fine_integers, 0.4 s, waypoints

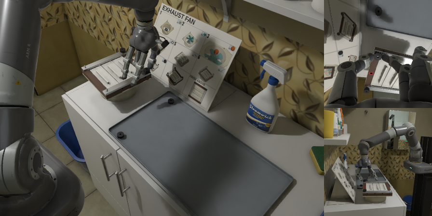R 667 180 129, -4 0 -100, -100 -1 4, 21, tips 0 -23 176, 30 105 172, 0 20 178, -30 95 176. Camera 26 -464 809, 53 47 -71, 65 -76 -2
66739,17981,12917,22202,-21895,-417,2062,0,-2344,17589,3034,10550,17191,0,2048,17814,-3034,9502,17634

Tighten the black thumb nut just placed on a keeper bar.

66744,18004,13304,22233,-21872,-406,2501,0,-2628,17573,3034,10650,17141,0,2338,17835,-3034,9579,17582
